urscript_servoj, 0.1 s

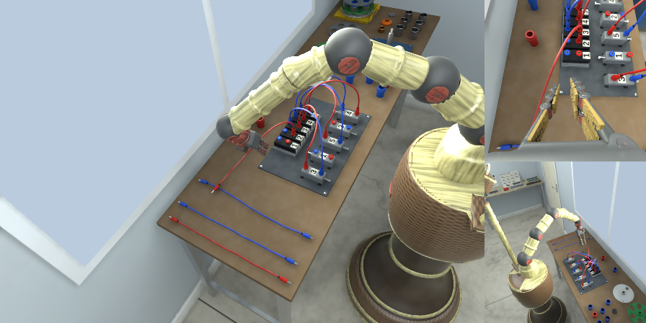R joints -10 50 7 77 -30 64 -52, 690 -7 985, -15 -48 -86, -98 20 6, 23. Torso joints 325. Base. Camera 378 822 2012, 27 -57 -78, -95 -30 -11
servoj([-0.1781, 0.8678, 0.1264, 1.3493, -0.5209, 1.1166, -0.9017])
rq_move(210)
set_torso([0.325])
set_base([0.000, 0.000, 0.0000])

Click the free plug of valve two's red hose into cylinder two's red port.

servoj([-0.1220, 0.9271, 0.0701, 1.2219, -0.2332, 1.1185, -1.0543])
set_base([0.000, 0.000, 0.0002])
